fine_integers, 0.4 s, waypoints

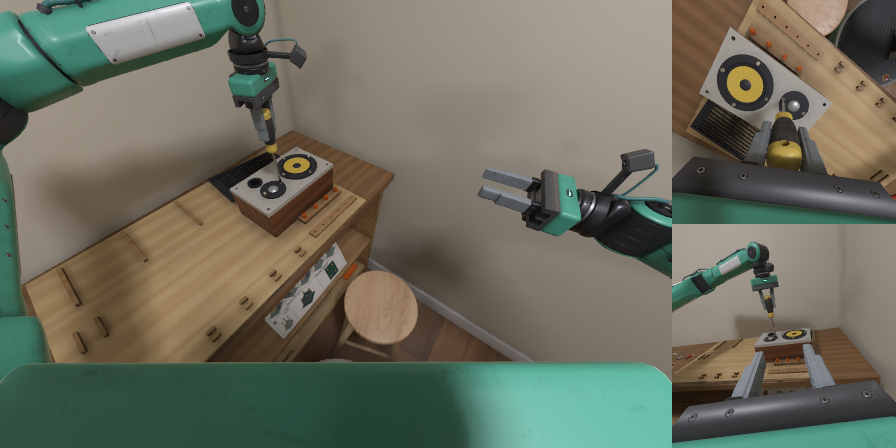R 448 -284 268, 50 87 0, 87 -50 0, 48. L 623 155 276, 0 0 -100, -98 22 0, 32. Base. Head 0 50. Camera 130 -2 538, 63 0 -77, 0 -100 0
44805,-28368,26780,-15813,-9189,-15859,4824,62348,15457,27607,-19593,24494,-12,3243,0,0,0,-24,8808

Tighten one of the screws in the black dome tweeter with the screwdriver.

44806,-28288,26761,-15846,-9120,-15771,4824,62477,15545,27427,-6498,30712,-58,0,0,1,5,-16,8805
